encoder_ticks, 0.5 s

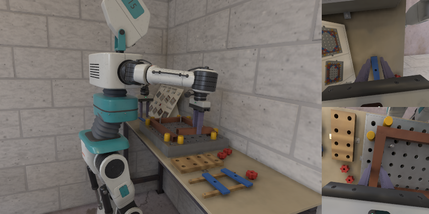R joints 84 68 -90 119 -93 87 62, 379 -297 98, -4 0 -100, 18 98 0, 30. L joints 96 64 -115 118 83 -72 -43, 385 295 46, 0 0 -100, -99 12 0, 37. Torso joints 389. Base. Camera -353 -1058 424, 54 82 -19, 84 -54 3
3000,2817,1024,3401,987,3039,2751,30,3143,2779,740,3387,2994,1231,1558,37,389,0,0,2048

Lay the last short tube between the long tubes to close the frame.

2988,2826,1018,3421,956,3017,2764,0,3143,2780,740,3387,2994,1231,1558,37,389,0,0,2048
